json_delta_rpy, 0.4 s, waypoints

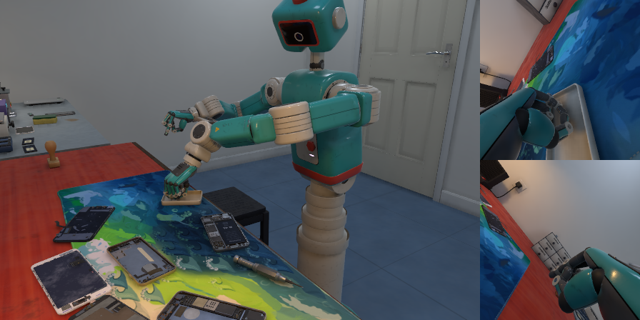R 410 -220 863, 67 4 -74, 74 4 67, 0, tips 14 29 53, 12 32 82, 4 29 49, -6 27 43, -15 25 40. L 471 -10 756, 0 0 -100, -100 -1 0, 0, tips 12 -26 72, 13 -34 73, 5 -30 42, -6 -28 38, -14 -28 34. Camera 745 728 1108, -49 -81 -31, -85 52 -1

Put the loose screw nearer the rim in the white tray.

{"right": {"position": {"x": 0.0, "y": 0.1, "z": 0.0}, "thumb": {"thumb_x": 0.0, "thumb_y": 0.1, "thumb_z": -0.3}, "index": {"index_x": 0.0, "index_y": -0.1, "index_z": 0.2}, "middle": {"middle_x": 0.0, "middle_y": 0.0, "middle_z": -0.1}, "ring": {"ring_x": 0.0, "ring_y": 0.0, "ring_z": -0.1}, "little": {"little_x": 0.2, "little_y": 0.1, "little_z": 0.3}}, "left": {"position": {"x": 0.1, "y": 0.1, "z": -0.2}, "grip": 0.11, "thumb": {"thumb_x": -0.1, "thumb_y": 6.4, "thumb_z": 0.0}, "index": {"index_x": -0.8, "index_y": -9.5, "index_z": -0.1}, "middle": {"middle_x": 0.0, "middle_y": 0.0, "middle_z": 4.1}, "ring": {"ring_x": 0.0, "ring_y": -0.1, "ring_z": 3.3}, "little": {"little_x": 0.0, "little_y": 1.0, "little_z": 2.0}}}
